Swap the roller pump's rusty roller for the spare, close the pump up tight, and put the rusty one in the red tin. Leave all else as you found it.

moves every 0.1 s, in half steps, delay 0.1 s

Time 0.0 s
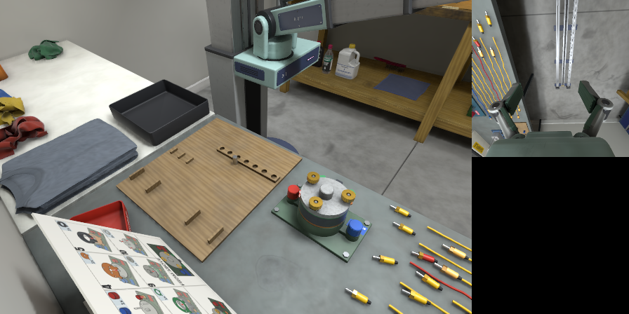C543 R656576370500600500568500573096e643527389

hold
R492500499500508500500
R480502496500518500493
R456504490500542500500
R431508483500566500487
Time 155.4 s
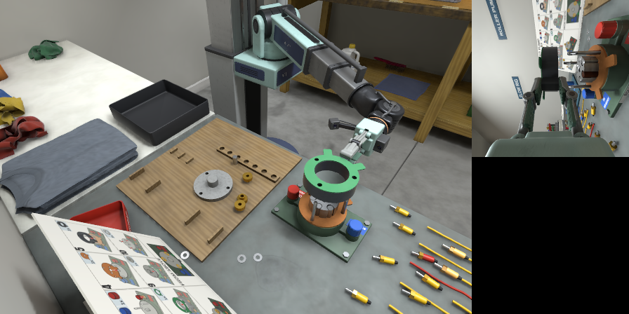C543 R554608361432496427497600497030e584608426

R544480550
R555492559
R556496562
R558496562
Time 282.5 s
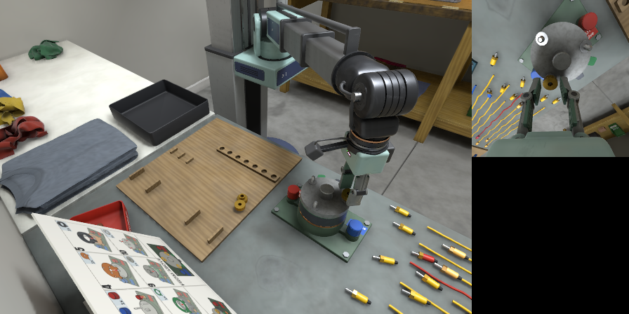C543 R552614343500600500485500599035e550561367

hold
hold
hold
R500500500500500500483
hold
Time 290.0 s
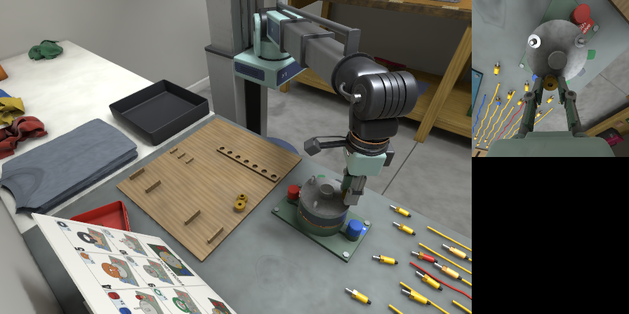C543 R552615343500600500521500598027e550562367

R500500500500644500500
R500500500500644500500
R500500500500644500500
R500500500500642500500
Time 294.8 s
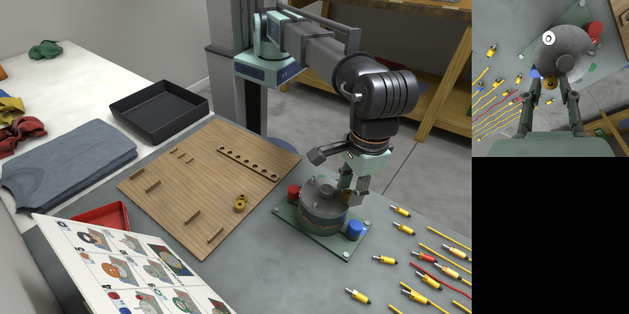C543 R552615343499600501475499597035e551562367

hold
hold
R500500500500500500483
hold
hold
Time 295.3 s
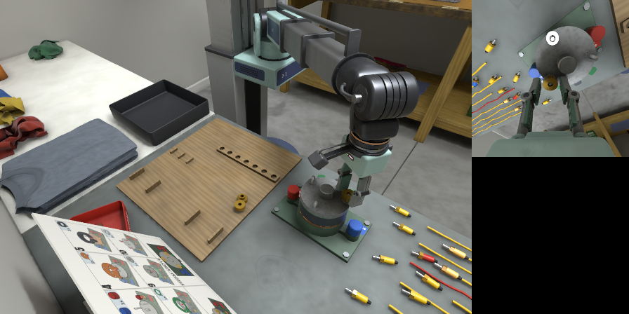C543 R552615343499600501471499596035e551562367

hold
hold
hold
R500500500500546500500
R500500500500592500500
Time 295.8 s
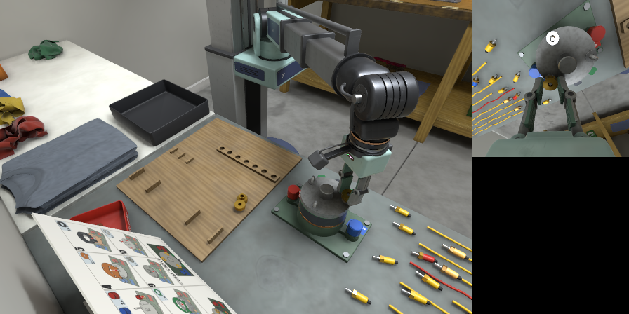C543 R552615343499600501471499596027e551562367

R500500500498628499500
R500500500498640499500
R500500500499642502500
R500500500499644502500
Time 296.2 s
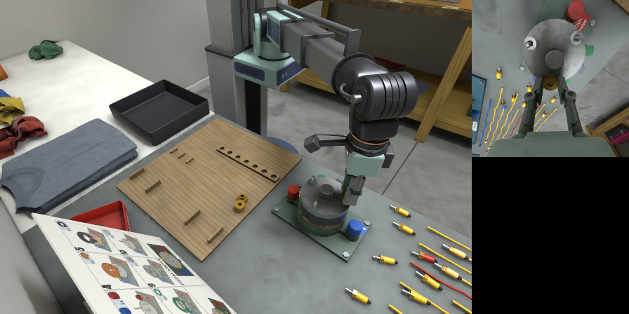C543 R552615343500600501530499595027e550562367

R500500500499644502500
R500500500499644502500
R500500500499644502500
R500500500499642502500
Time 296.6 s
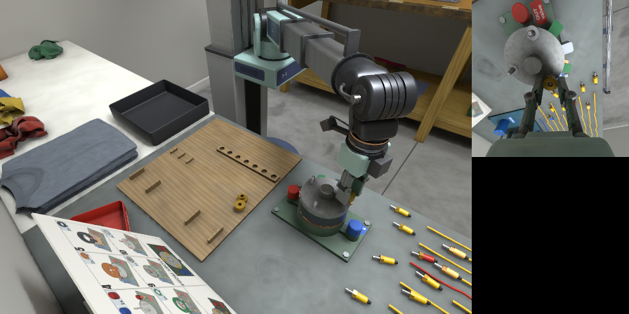C543 R552615343500600501591500542027e550562367

R500500500499644502500
R500500500499644502500
R500500500499644502500
R500500500499644502500
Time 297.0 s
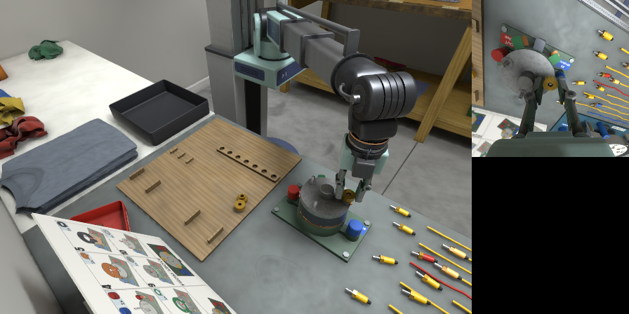C543 R552615343500600500592500462027e550562367

R500500500500642500500
R500500500500644500500
R500500500500644500500
R500500500500644500500
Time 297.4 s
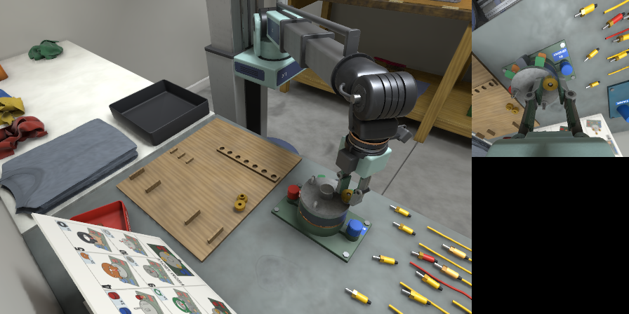C543 R552615343500600500535500406027e550562367

R500500500500644500500
R500500500500642500500
R500500500500644500500
R500500500500636500510
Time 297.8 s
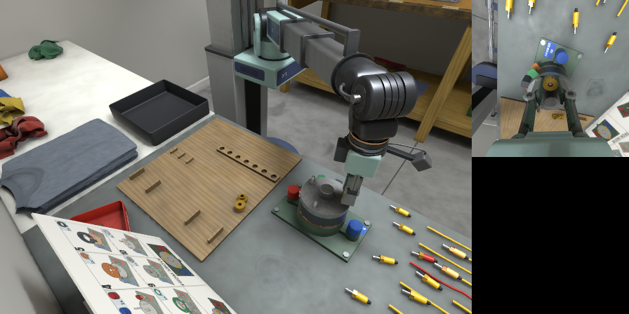C543 R552615343500600500454500411027e550562367

R500500500500598500508
hold
R500500500500518500500
hold
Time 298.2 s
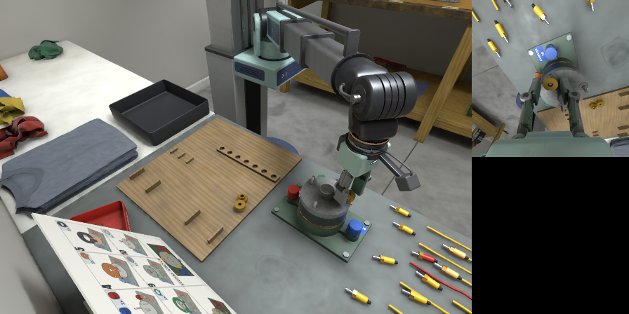C543 R552615343500600500411500454035e550562367

R500490500
R500482500500492500500
R500482500500454500500
R500488500500410500500
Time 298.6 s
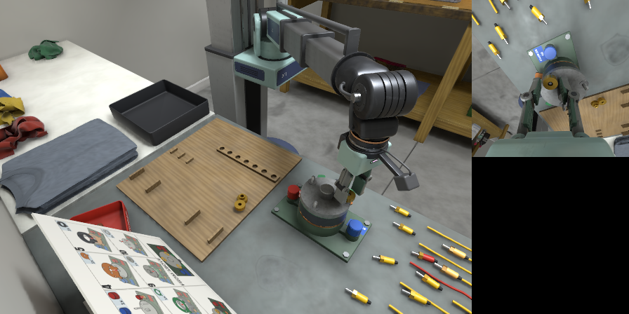C543 R552614343500600500411500455035e550561367

R500496500500376500500
R500498500500362500500
R500500500500358500500
R500500500500356500500
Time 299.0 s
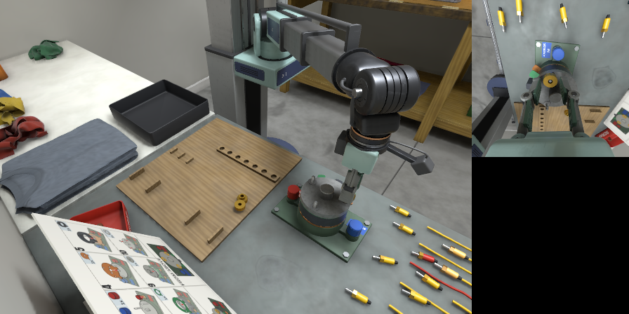C543 R552613343500600500451500413035e550560367

R500500500500356500500
R500500500502356501500
R500500500502358501500
R500500500502358501500
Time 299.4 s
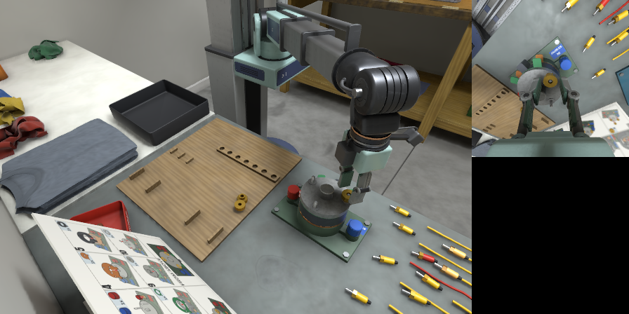C543 R552613343500600500531500405035e550560367

R500500500501358498500
R500500500501356498500
R500500500501356498500
R500500500500356500500
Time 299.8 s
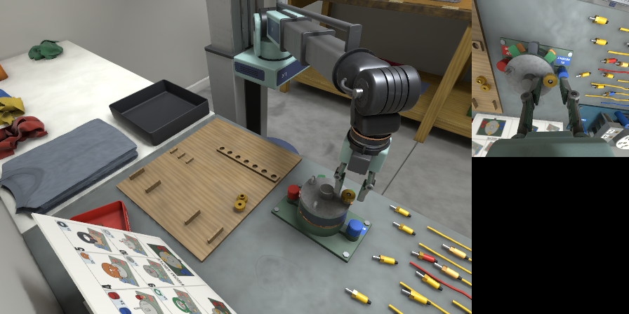C543 R552613343500600500591500458035e550560367

R500502500500356500500
R500504500500356500500
R500504500500356500500
R500506500500358500500
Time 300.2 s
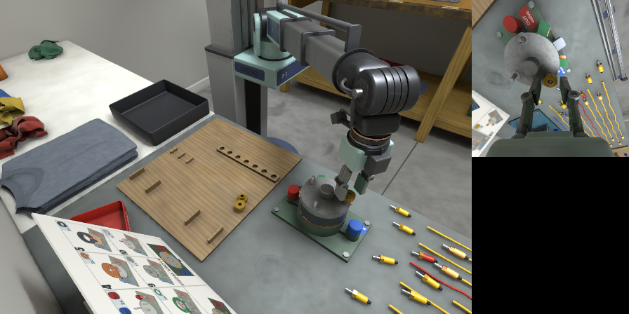C543 R552613343500600500592500539035e550560367

R500506500500358500500
R500506500500356500500
R500506500500356500500
R500506500500364500500
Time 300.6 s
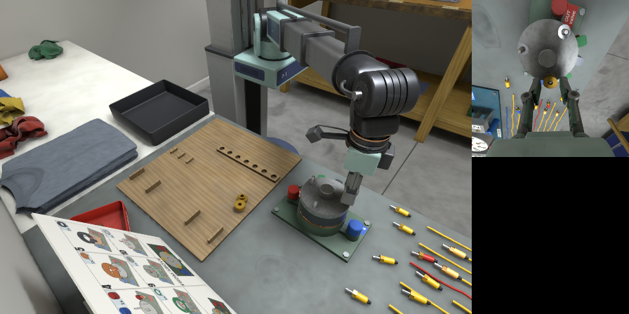C543 R552614343500600500534500594035e550561367

R500506500500402500500
R500508500
hold
hold
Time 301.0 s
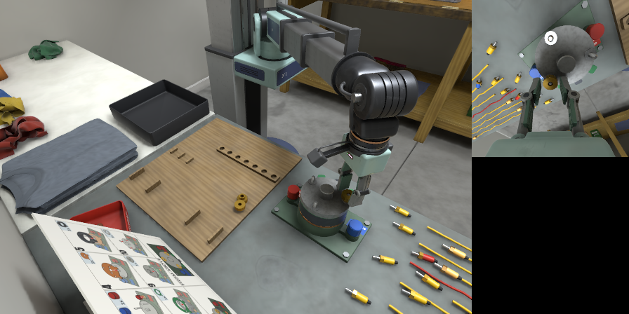C543 R552615343500600500473500596035e550562367

hold
R500500500500500500483
hold
hold
hold
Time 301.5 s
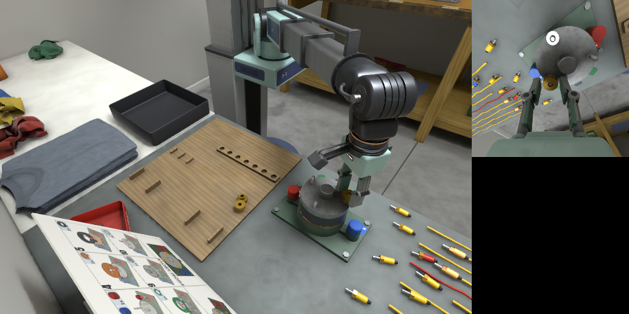C543 R552615343500600500471500596034e550562368

hold
hold
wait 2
R500500500500544500500
R500500500500590500500
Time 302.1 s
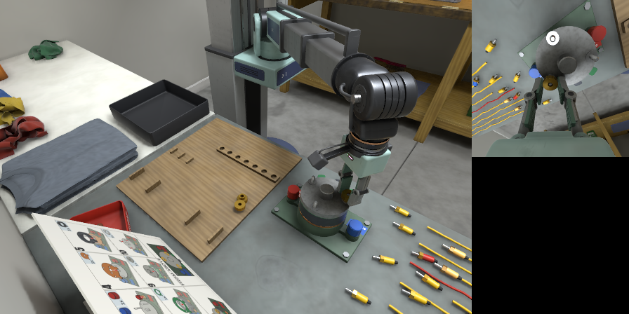C543 R552615343500600500472500596027e550562367

R500500500500626500500
R500500500500636500500
R500500500500640500500
R500500500500640500500
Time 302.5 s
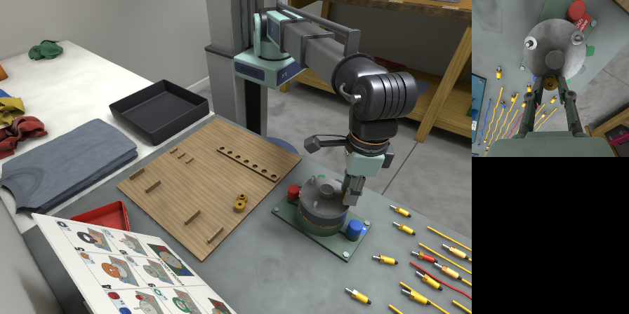C543 R552615343500600500529500596027e550562367

R500500500500640500500
R500500500500640500500
R500500500500640500500
R500500500500640500500
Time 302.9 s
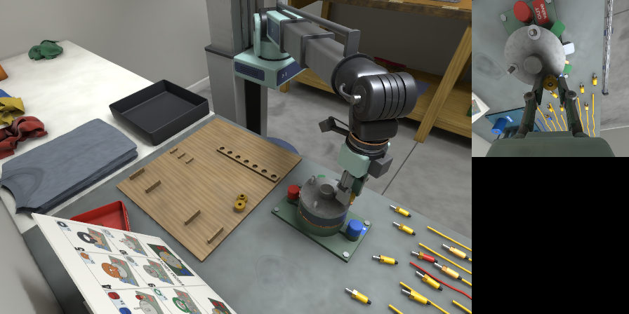C543 R552615343500600500589500545027e550562367

R500500500499640502500
R500500500499640502500
R500500500499640502500
R500500500499640502500
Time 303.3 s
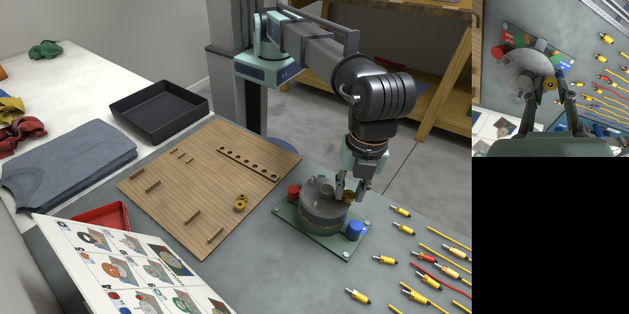C543 R552615343500600500594500467027e550562367

R500500500500640500500
R500500500500640500500
R500500500500642500500
R500500500500642500500
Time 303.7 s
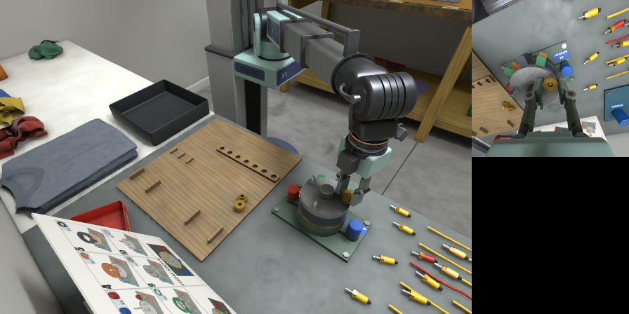C543 R552615343500600500542500409027e550562367

R500500500500642500500
R500500500500642500500
R500500500500642500500
R500500500500636500500
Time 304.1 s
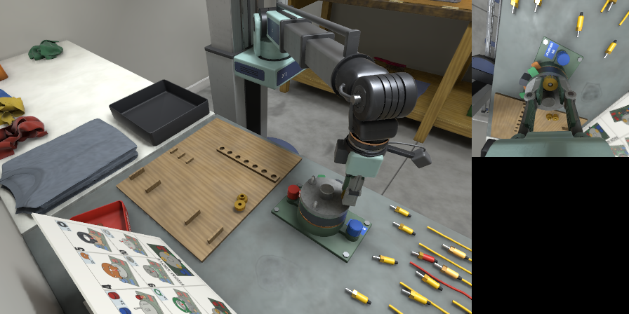C543 R552615343500600500464500407027e550562367

R500500500500598500500
R500500500500554500500
hold
hold
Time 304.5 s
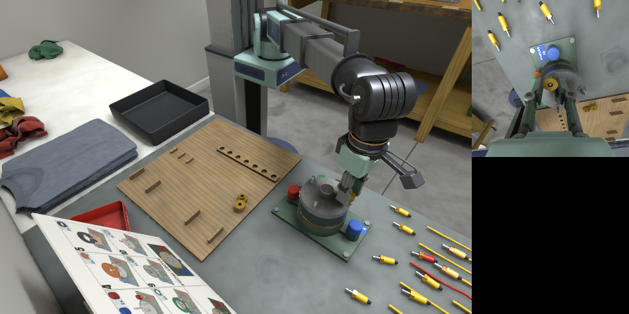C543 R552615343500600500417500444027e550562367

hold
R500500500500504500500
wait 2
R500500500500502500510
R500500500500502500508
hold
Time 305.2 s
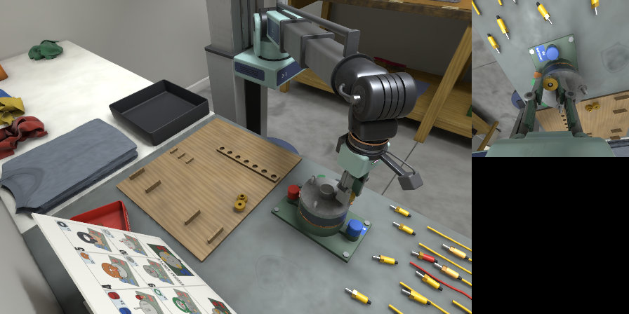C543 R552615343500600500416500446027e550562367

hold
hold
hold
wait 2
R500486500
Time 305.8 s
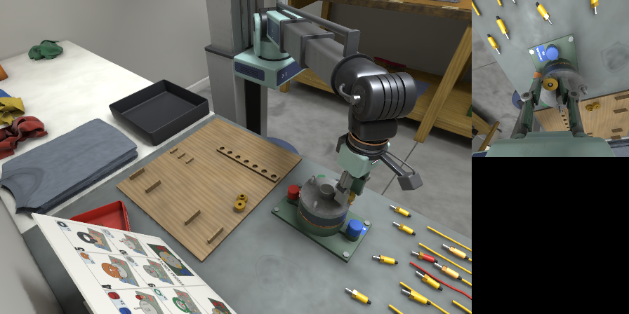C543 R552615343500600500416500447035e550562367

R497472501500496500500
R482456505500476500500
R461454509500448500503
R422464518500418500503
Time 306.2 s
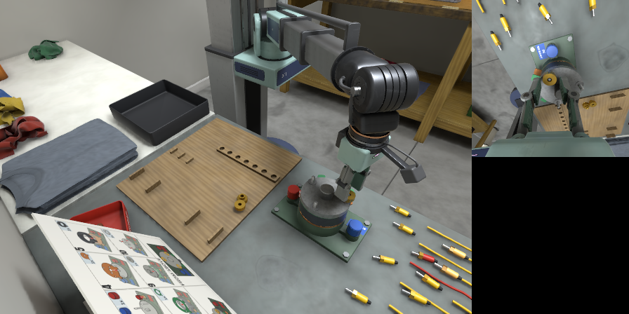C543 R551611343500600500419500441035e550559367

R389480526500398500500
R365494530500388500500
R355498533500382500500
R353500532500380500500
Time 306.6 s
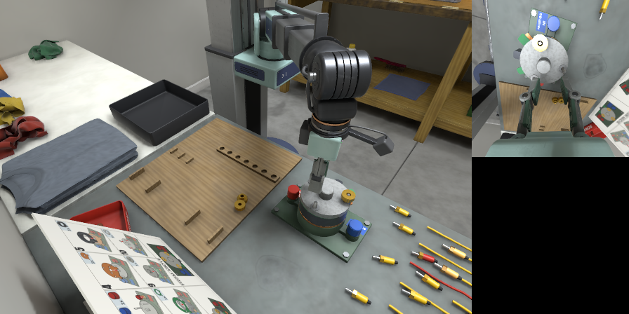C543 R533607347500600500464500407038e536555371

R355502533502380501500
R365514530502380501500
R379528528500380500503
R400548524500380500500
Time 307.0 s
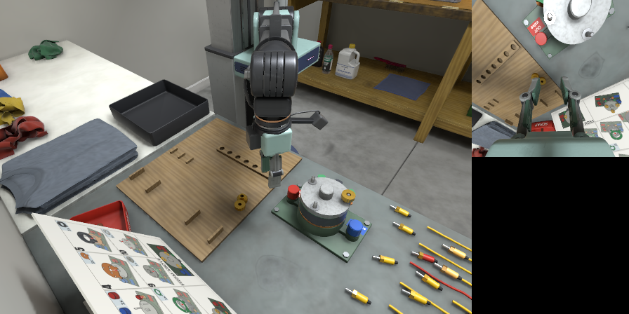C543 R509608353500600501532500405038e514556376

R418566519500382500504
R442584514499386502500
R459592508500394500500
R478582506500416500500
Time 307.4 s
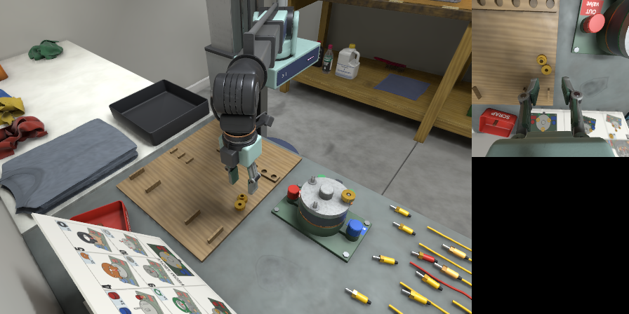C543 R496619356500600500584500446042e501564379

R490560502500442500500
R497534501500468500500
R500514500
hold
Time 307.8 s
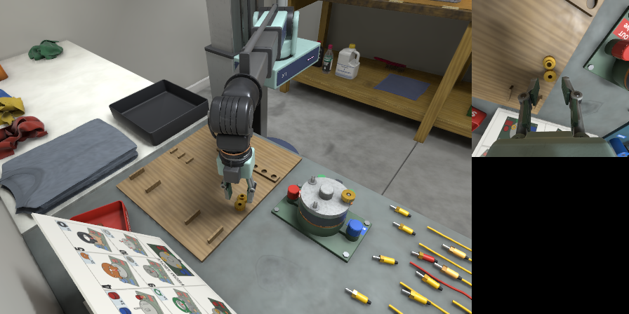C543 R494629356500600501597500477042e499575380

hold
hold
R500510500
R500518500
R498530499
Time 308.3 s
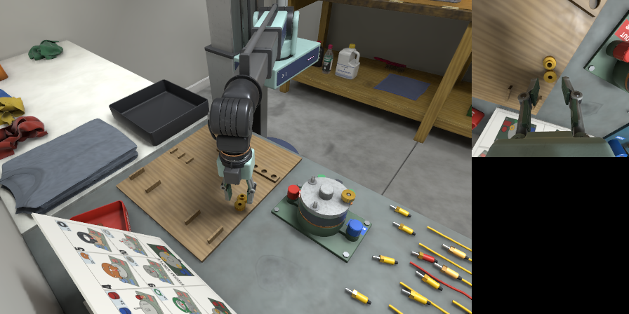C543 R493630356500600501597500477042e499575380

R498536499
R500534500
R500526500
R500516500
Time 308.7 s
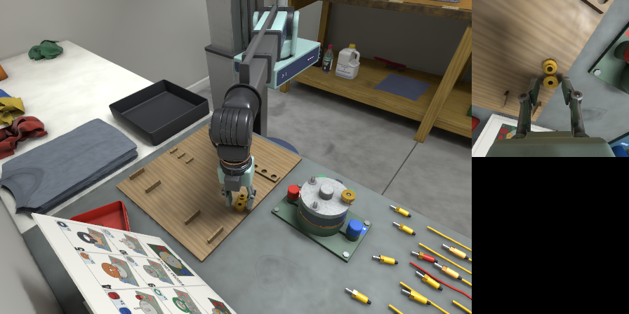C543 R493636356500600501597500477042e499580380

R500510500
hold
hold
R500500500499500502476
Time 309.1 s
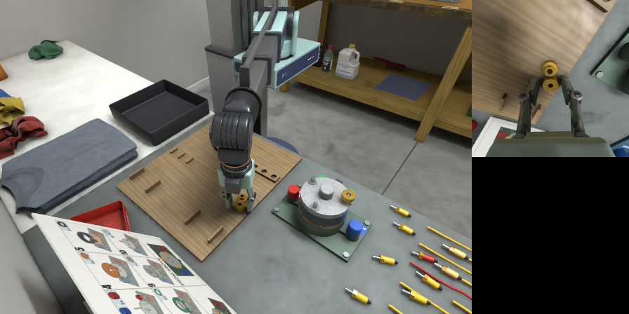C543 R493637356500600501597500477042e499582380

hold
hold
hold
hold
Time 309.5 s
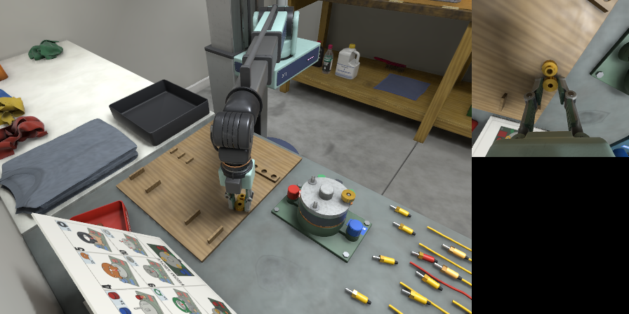C543 R493637356500600500597500477027e499582380

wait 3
R500486500
R500472500500498500500
R500452500500490500500
R502436501501478498500
